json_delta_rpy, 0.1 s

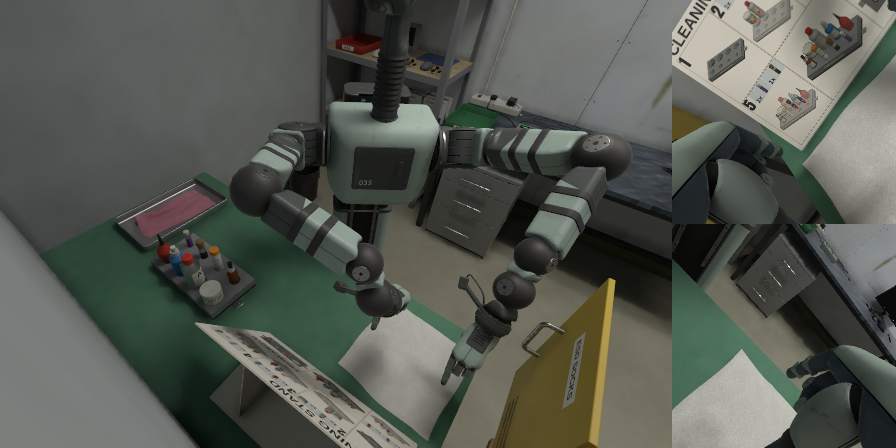R 405 8 133, 0 0 -100, -72 70 0, 60, tips 12 -10 103, 13 89 104, 5 36 63, -9 33 55. L 527 134 133, 0 0 -100, -72 69 0, 59, tips 12 11 103, 12 -85 105, 5 -36 62, -8 -34 56. Base. Camera 817 -149 801, -73 5 -68, 2 100 4

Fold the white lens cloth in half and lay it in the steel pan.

{"right": {"position": {"x": -1.3, "y": -0.2, "z": -20.2}, "grip": 0.74}, "left": {"position": {"x": -1.0, "y": 0.3, "z": -19.8}}}
